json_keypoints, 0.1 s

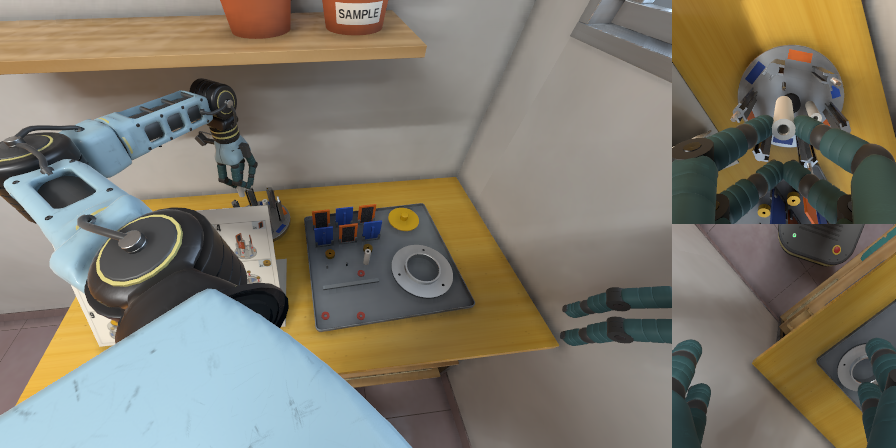R 402 -98 1161, 0 0 -100, -29 96 0, 112, tips 19 -66 131, 19 66 131, -19 66 131, -19 -66 131. L 265 634 996, 0 0 -100, 86 51 0, 10, tips 19 13 131, 19 -13 131, -19 -6 129, -19 6 128. Base. Head 49 50. Camera 102 61 1467, 42 49 -77, 76 -65 0
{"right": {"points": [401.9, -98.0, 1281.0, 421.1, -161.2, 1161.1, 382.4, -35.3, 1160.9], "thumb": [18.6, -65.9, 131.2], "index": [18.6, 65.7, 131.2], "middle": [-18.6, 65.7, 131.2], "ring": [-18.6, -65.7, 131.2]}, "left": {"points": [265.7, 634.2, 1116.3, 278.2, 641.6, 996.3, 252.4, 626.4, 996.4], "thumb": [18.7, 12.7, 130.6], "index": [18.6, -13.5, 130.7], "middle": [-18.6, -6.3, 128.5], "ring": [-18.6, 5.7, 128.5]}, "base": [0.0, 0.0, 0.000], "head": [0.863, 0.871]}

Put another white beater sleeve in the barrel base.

{"right": {"points": [401.8, -97.9, 1281.0, 421.1, -161.0, 1161.0, 382.3, -35.1, 1160.9]}, "left": {"points": [266.7, 634.2, 1077.4, 274.2, 639.4, 957.3, 257.0, 629.1, 957.4], "thumb": [18.7, 4.0, 126.5], "index": [18.6, 1.4, 124.7], "middle": [-18.6, 1.3, 125.2], "ring": [-18.6, -2.4, 124.4]}, "head": [0.860, 0.870]}
